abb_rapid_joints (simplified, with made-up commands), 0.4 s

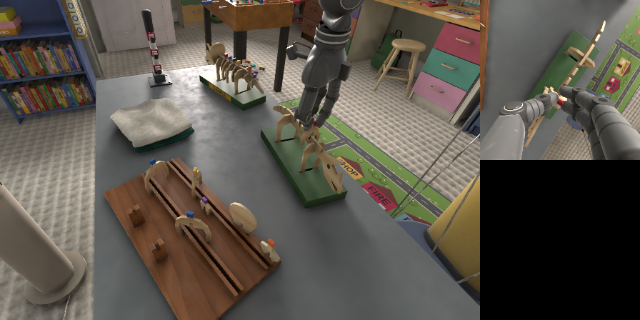R joints 117 28 -125 119 -66 13 -42, 634 -145 164, -5 -9 -99, -80 -60 10, 2, tips 0 -14 176, 15 8 177, -15 12 178. Torso joints 665. Camera 913 324 500, -17 -72 -67, -98 21 2
MoveAbsJ [116.5,28.5,-125.2,119.4,-65.6,12.7,-41.6], v10, fine, tool0;
g_MoveTo 1.8;
Set_thumb [0.0,-14.3,176.0];
Set_index [15.2,7.7,177.0];
Set_middle [-15.2,12.3,178.0];
Set_torso [664.7];

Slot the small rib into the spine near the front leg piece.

MoveAbsJ [115.3,28.4,-125.4,119.2,-65.3,11.5,-41.5], v30, fine, tool0;
g_MoveTo 0.0;
Set_thumb [0.0,-10.5,174.3];
Set_index [15.2,8.1,177.0];
Set_middle [-15.2,6.5,176.1];
